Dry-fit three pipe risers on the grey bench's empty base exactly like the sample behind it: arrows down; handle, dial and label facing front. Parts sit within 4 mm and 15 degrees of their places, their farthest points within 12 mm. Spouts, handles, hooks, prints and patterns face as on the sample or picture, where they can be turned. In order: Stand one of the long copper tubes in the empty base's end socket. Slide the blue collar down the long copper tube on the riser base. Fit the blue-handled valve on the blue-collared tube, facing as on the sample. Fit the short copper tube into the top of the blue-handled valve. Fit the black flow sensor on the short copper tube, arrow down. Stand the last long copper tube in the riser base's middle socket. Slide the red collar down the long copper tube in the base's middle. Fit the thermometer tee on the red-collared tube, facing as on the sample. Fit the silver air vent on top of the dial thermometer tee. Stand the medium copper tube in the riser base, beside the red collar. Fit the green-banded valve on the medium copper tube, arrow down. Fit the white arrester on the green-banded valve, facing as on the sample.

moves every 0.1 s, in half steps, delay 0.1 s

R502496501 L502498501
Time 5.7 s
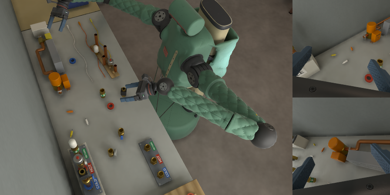C559 R379811551471552419424539552110e446853687 L489798436408538502517538591110e652781377

R502494501 L502494501
R502488501e495496494 L504488499e494486500
R502482501e497488495 L504480499e494478498
R504472501e497478495 L504474499e494468500
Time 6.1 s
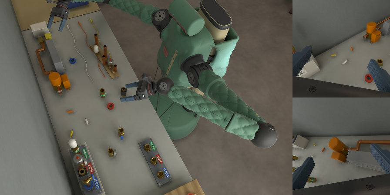C559 R379810551471552419424539552110e445852687 L489796436408538502517538591110e652780377

R504466501e497472495 L502468501e492460500
R502458501e495464494 L502458501e492454500
R502450501e494458492 L502450501e493446502
R502444501e493458490 L504444501e496444505
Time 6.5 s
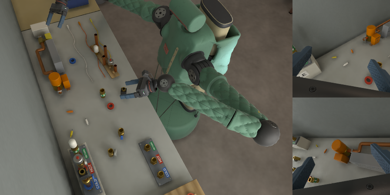C559 R379802551471552419424539552110e445843687 L489788436408538502517538591110e652771377

R502448501e493462490 L504448499e495448503
R502452501e494462492 L504454499e494450500
R502454499e496460493 L502454499e494448500
R504450499e496458493 L502452501e493446502
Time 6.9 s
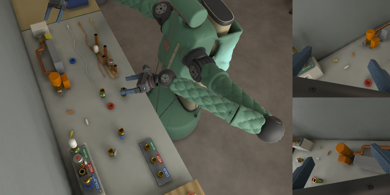C559 R379793552471552419424539552110e445837686 L489779436408538502517538591110e652765378

R504456501e495464494 L502458501e492452500
R502458501e495466494 L504460501e492454500
R502456501e496462493 L504456499e494450500
R502452501e496460493 L504452499e494446500
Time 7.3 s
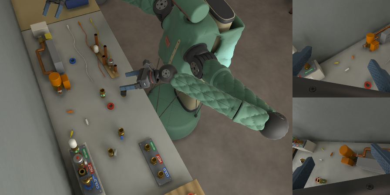C559 R379784551471552419424539552110e445828686 L489770436408538502517538591110e652756378

R504448501e496456493 L502450501e492444500
R504452501e495458494 L502452501e492446500
R502456501e495462494 L504456501e494450500
R502456501e496462493 L504456499e494450500
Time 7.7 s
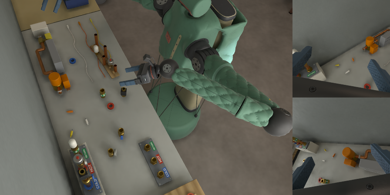C559 R379775552471552419424539552110e445818686 L489761436408538502517538591110e652746378

R502452499e496458493 L504454499e494446500
R504452499e496458493 L502452499e492446500
R504448501e494456492 L502446501e491442502
R504454501e496460493 L504454501e491448502
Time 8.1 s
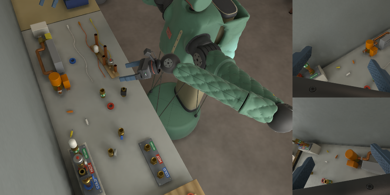C559 R379765551471552419424539552110e445809686 L489752436408538502517538591110e652737378

R502456501e496462493 L504456501e494450500
R502454501e494462492 L504456501e494450500
R502454501e494462492 L502456499e492448500
R502452501e494460492 L502454499e494446500
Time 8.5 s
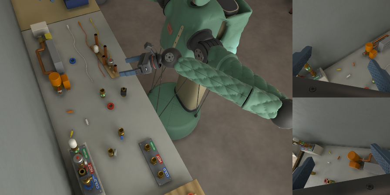C559 R379756551471552419424539552110e445800687 L489743436408538502517538591110e652728378

R502456501e496460493 L504456499e492448500
R504452501e496458493 L504452501e494446500
R504452501e496460493 L504452501e492446500
R504450501e494458492 L504452501e491444502
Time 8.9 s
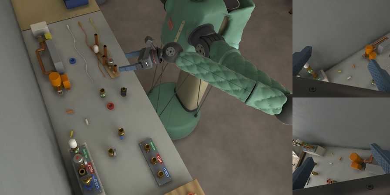C559 R379747551471552419424539552110e445791687 L489734436408538502517538591110e652719378

R502452501e494460492 L504452499e492446500
R502452501e494458492 L502452499e492446500
R502454499e496460493 L502454499e492446500
R504458499e497460495 L504458501e492448500
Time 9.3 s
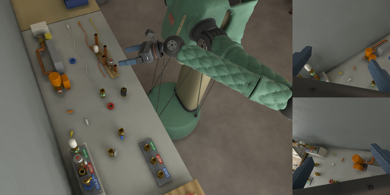C559 R379738551471552419424539552110e445782687 L489724436408538502517538591110e652710378

R504464501e499464496 L504464501e490454497
R503470503e497472495 L504472501e490462497
R502480501e496486493 L504482499e492472500
L504490499
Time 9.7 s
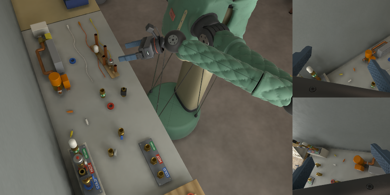C559 R379731552471552419424539552110e446773687 L489718436408538502517538591110e652702377

hold
hold
R504494501
hold
hold
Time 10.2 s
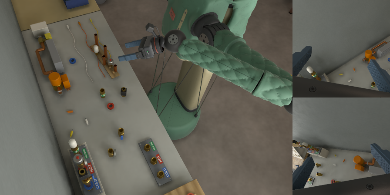C559 R379731551471552419424539552110e446773687 L489718436408538502517538591110e652701377

B498503500
B494508500
B488516500
B483523500
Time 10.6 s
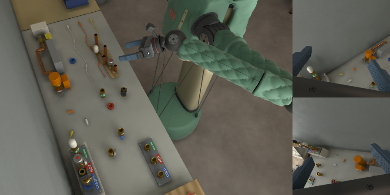C559 R379732551471552419424539552110e447773686 L489718436408538502517538591110e654701376

B478530500
B473536500
B468542500
B464548500
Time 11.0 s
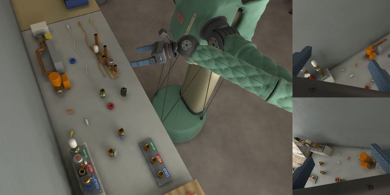C559 R393731544471552419424539552110e460772680 L503718429408538502517538591110e668703369

B462552500
B459555500
B457558501
B457558501
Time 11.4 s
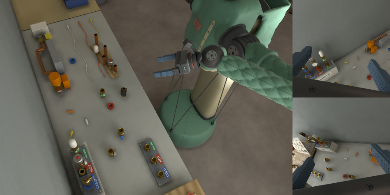C559 R416731532471552419424539552110e484773668 L526718417408538502517538591110e690702358

B457559500
B457558500
B458556500
B458555500
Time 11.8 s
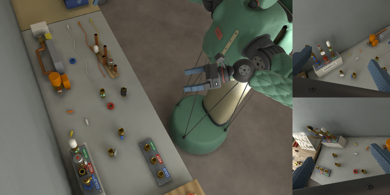C559 R446731516471552419424539552110e517773650 L557718400408538502517538591110e723701340

B462550500
B465547501
B469543501
B473536500
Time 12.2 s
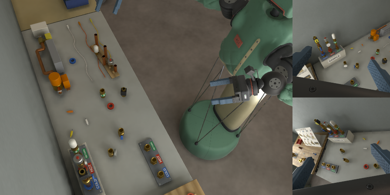C559 R467731505471552419424539552110e533773641 L577718390408538502517538591110e740701332

B478529500
B483523500
B489516500
B494508500
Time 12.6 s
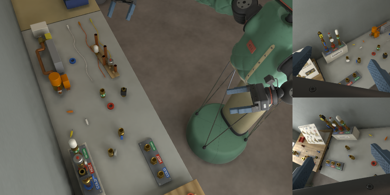C559 R482731497471552419424539552110e549773633 L592718382408538502517538591110e755700324

hold
hold
hold
hold
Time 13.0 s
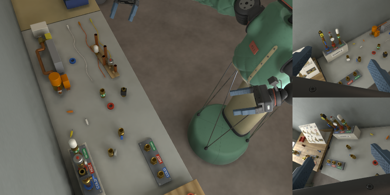C559 R483731496471552419424539552110e550773632 L593718381408538501517538591110e757700323

hold
hold
hold
hold
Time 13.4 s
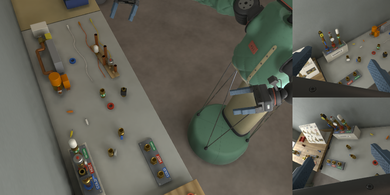C559 R483731497471552419424539552110e550773633 L594718382408538501517538591110e757701323

hold
R502498501
R505498497500498500500
R509500492498496501500e495500494
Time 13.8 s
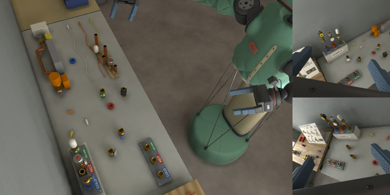C559 R483731497471552419424539552110e550773633 L593718381408538501517538591110e757701323

R511502484495492503500e497498497
R513506477493488504500e497496497
R515510471490484505500e499498498
R514512467486482504500e500498500
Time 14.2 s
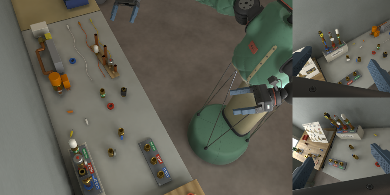C559 R484732493475549416421539547110e550772633 L593718382408538501517538591110e757701323

R515514463482480505500e499490502
R513518462479482507500e501488504
R508518467477486508500e503490505
R503520470473488507500e506492508
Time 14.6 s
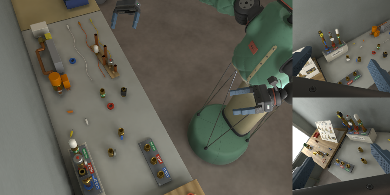C559 R487736486485538409414541531110e551769635 L593718382408538502517538591110e757702323

R493524475471494506500e506492508
R480530484471502506500e507490510
R466534496471510506500e509488513
R452546507474520505500e511490514
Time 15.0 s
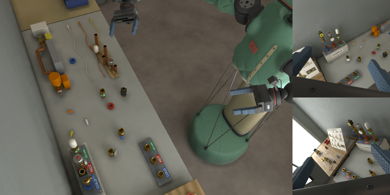C559 R485741481487519403411541520110e554766639 L593718382408538501517538591110e757701323

R439556522478528504500e511488514
R429570538482536503500e514490517
R422586554491544504500e514490517
R417600572498550501500e516490517
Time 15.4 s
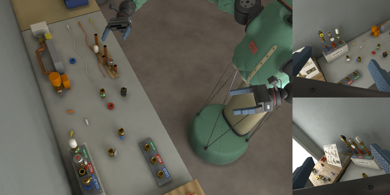C559 R472753484470502405414543529110e557763643 L593718382408538501517538591110e757701323

R418616589506552500500e516490517
R424628605516554496500e514488515
R435640615523556492500e516490517
R449644625528554489500
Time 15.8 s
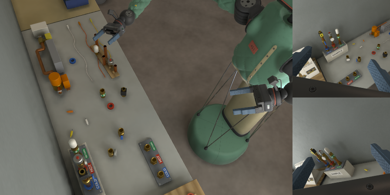C559 R455777502438505422430541559110e562761648 L593718382408538501517538591110e757701323

R467642628532548489500
R480640632537544486500
R495628626538540484500
R509620621537536481500e507494506
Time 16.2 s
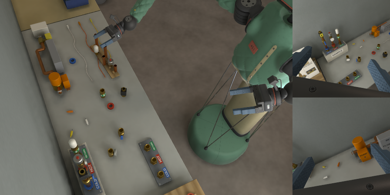C559 R446807528416525452459529586110e566759652 L593718382408538501517538591110e757701323

R518606611533530480500e507494506
R520586595530524482500e503496503
R523570578525520484500
R522550561520514487500
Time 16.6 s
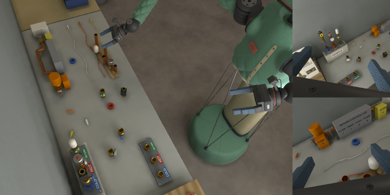C559 R449831552413545480482510598110e570758655 L593718382408538501517538591110e757701323

R517534540513510491500
R512516524508506494500
hold
hold
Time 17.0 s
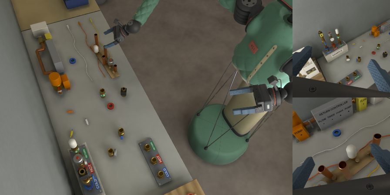C559 R452840562415553491490500600110e571758656 L593718382408538501517538591110e757701323

hold
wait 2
R502494499
R505492497
hold
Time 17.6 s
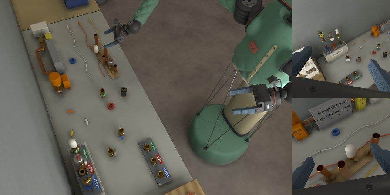C559 R452840562416553492491500600110e571758656 L593718382408538501517538591110e757701323

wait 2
R502496499500500500460
R502496499500500500460
R502496499500500500460
R502494499499500502460
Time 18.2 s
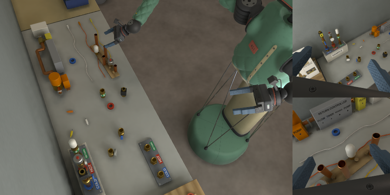C559 R452839562416553492491500600085e571758656 L593718382408538501517538591110e757701323

R502494499499500502460
R502496501500500500472
hold
hold
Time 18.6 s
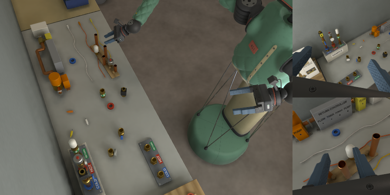C559 R452839562416553492491500600042e571758656 L593718382408538501517538591110e757701323

R505498497
R504506495
R502520492
R499536489502500501500
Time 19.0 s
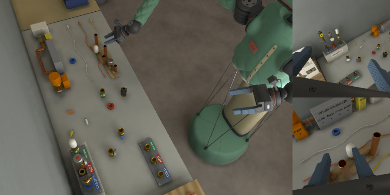C559 R452840561416553492491500600042e571758656 L593718382408538501517538591110e757701323

R497548489
R495552490
R493554496e469516472
R490552497
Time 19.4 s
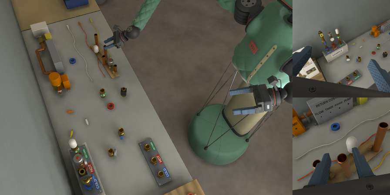C559 R451851560416553492491500600042e567761652 L593718382408538501517538591110e757701323

R490546499
R496536501
R498522499
hold
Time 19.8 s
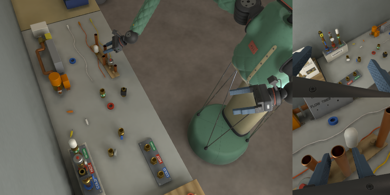C559 R449861560416553492491500600042e563764648 L593718382408538501517538591110e757701323

R502500499
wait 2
R502496499499500502460
R502496499499500502460
R502496499500500500460
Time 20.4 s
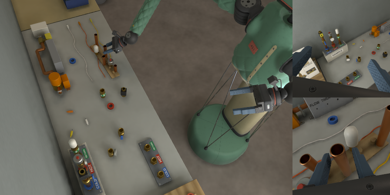C559 R448862559415553492491500600042e562765647 L593718382408538501517538591110e757701323

hold
hold
R502496501500500500475
hold
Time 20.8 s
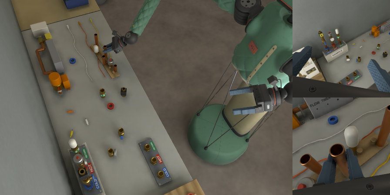C559 R448862559415553492491500600021e562765647 L593718382408538501517538591110e757701323

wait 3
R502486499
R502472499
R502452499
R505436497500496500500
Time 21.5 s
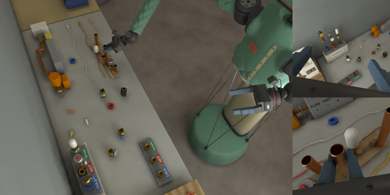C559 R448860559416553492491500600021e563764648 L593718382408538501517538591110e757701323

R507418492500494500500
R512406481499492502500
R520398466499490502500
R530400446500490500500
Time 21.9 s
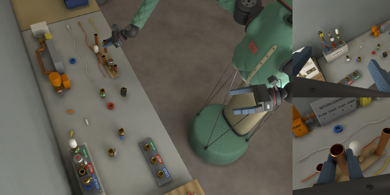C559 R449845558416553489487500599021e567760652 L593718382408538501517538591110e757701323

R538416428500490500500e490482493
R545432409500490500500
R552454400500488500500
R557474398500488500500
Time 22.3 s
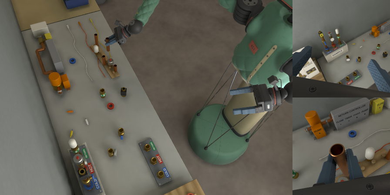C559 R456827544417553483480500598021e567756653 L593718382408538501517538591110e757701323

R558490394500490500500
R558498392500490500500
R558506394500490500500e445510446
R558508394499488502500e443510440
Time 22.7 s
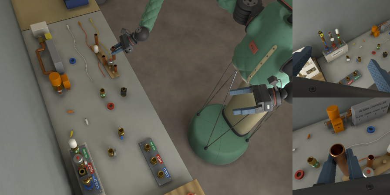C559 R468825523418553477473500596021e560758646 L593718382408538501517538591110e757701323

R558506394499488502500
R557508396500490500500
R558506394500490500500
R557510396500488500500
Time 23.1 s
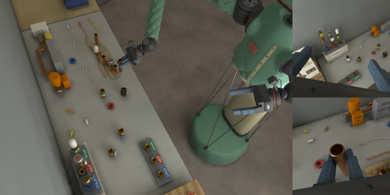C559 R479827500420553471465500594021e549761634 L593718381408538501517538591110e757701323

R560510394500488500500e445520417
R557508396500490500500e446520414
R558508394500490500500e447520410
R557510396498490499500e452524407
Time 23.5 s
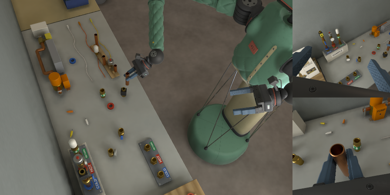C559 R491829478423553465458499591021e538765619 L593718381408538501517538591110e757701323

R560508394498488499500
R559508396500488500500
R557508398500490500500
R557508398500490500500
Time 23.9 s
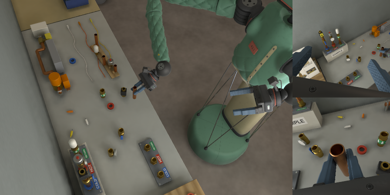C559 R502832457426553459451500587021e530770601 L593718381408538501517538591110e757701323

R556508400500490500500e471522394
R556508400500488500500e475518393
R557506398500488500500e479520392
R556508400498490499500e486526392
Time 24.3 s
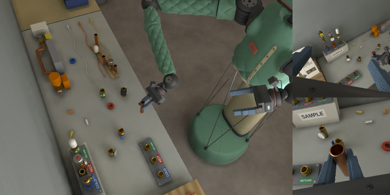C559 R514834435429553454445499583021e524774579 L594718381408538501517537591110e757701323

R558508400498490499500e491526389
R558508400500490500500e494524392
R556506400499488502500e499520389
R557508398500488500500e503520388
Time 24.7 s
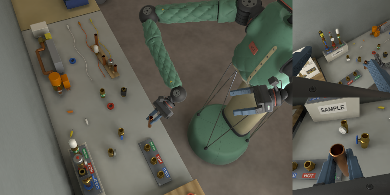C559 R525837413433553449439500579021e521779557 L594718381408538501517538591110e757701323

R556506400498490499500e507516392
R558506400498490499500e513520391
R559508398500488500500e517520390
R559508398500488500500e521518393
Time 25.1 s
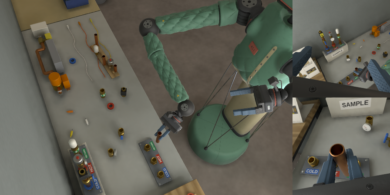C559 R537839391437553443433500575021e522783535 L594718381408538501517538591110e757701324

R556508400500490500500
R558508400498490499500
R555510405498490499500
R550510414500490500500
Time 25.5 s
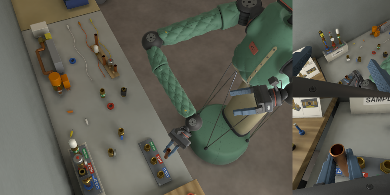C559 R549842370441553439428500569021e527786514 L594718381408538501517538591110e757700324

R542508427499492502500
R536508442499492502500
R523510463
R515508477
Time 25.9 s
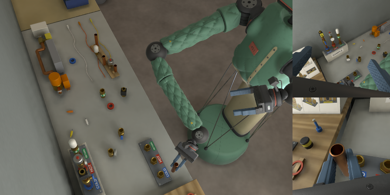C559 R558845354445553436424499565021e533789500 L594718381408538501517537591110e757700324

R509504490498498499500
hold
hold
hold
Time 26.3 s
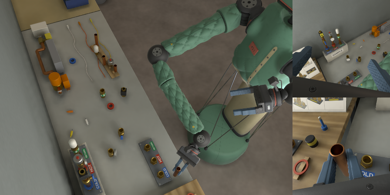C559 R559846350446553435423500564021e535790497 L594718381408538501517538591110e757699324

hold
hold
R500496506
hold
hold
